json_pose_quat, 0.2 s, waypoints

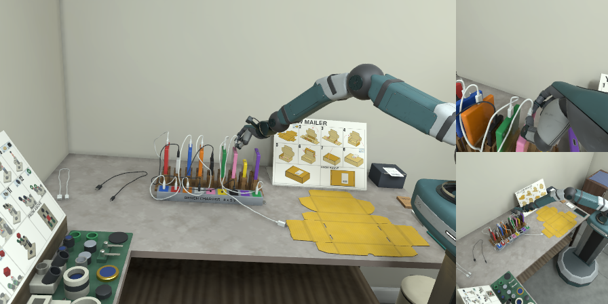R 537 -645 188, 56 -8 -82, 0 -99 10, 2, tips 18 33 107, 19 57 108, 7 45 63. Base. Camera 699 741 707, -9 -93 -37, -99 6 10
{"arm": {"position": [0.537, -0.645, 0.188], "rotation": [0.048, 0.955, 0.016, 0.293], "gripper": 0.002, "thumb": [0.018, 0.033, 0.107], "index": [0.019, 0.057, 0.108], "middle": [0.007, 0.045, 0.063]}, "base": [0.000, 0.000, 0.000]}

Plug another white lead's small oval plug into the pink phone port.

{"arm": {"position": [0.532, -0.645, 0.187], "rotation": [0.087, 0.945, 0.024, 0.314], "gripper": 0.000, "thumb": [0.019, 0.042, 0.103], "index": [0.020, 0.049, 0.103]}, "base": [0.000, 0.000, 0.001]}
